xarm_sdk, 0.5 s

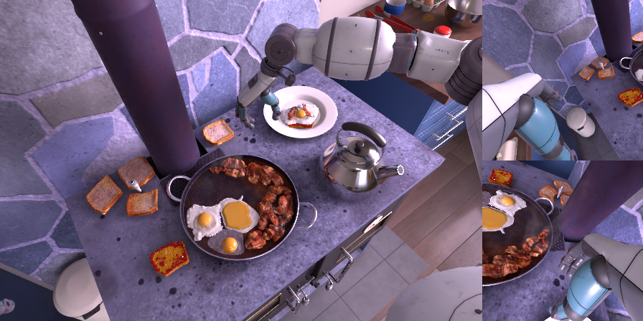R 818 -210 135, -13 -21 -97, 51 82 -24, 59, tips 22 18 153, 33 98 155, 9 97 154. L 515 481 334, 0 0 -100, -100 0 0, 119, tips 21 14 152, 30 -130 154, 6 -130 154. Base. Camera 268 185 839, 52 -28 -80, -56 -82 -7
right.set_servo_cartesian([818.1, -210.0, 134.6, -165.8, -0.1, 147.9])
right.set_gripper_position(418)
right.move_thumb(21.5, 18.3, 153.2)
right.move_index(33.4, 97.9, 154.9)
right.move_middle(8.8, 96.6, 154.4)
left.set_servo_cartesian([514.8, 481.1, 334.3, 179.9, 0.0, -90.0])
left.set_gripper_position(850)
left.move_thumb(21.4, 13.5, 151.9)
left.move_index(29.9, -129.6, 153.6)
left.move_middle(5.7, -130.1, 154.5)
base.move(0.0, 0.0, 0.0)

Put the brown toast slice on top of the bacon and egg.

right.set_servo_cartesian([783.2, -90.4, 133.9, -168.3, -0.3, 154.6])
right.set_gripper_position(261)
right.move_thumb(21.5, 25.2, 153.3)
right.move_index(33.4, 85.0, 154.9)
right.move_middle(8.8, 86.0, 154.4)
left.set_servo_cartesian([514.9, 481.5, 333.9, 180.0, 0.0, -90.0])
base.move(-0.1, 0.1, 0.0)
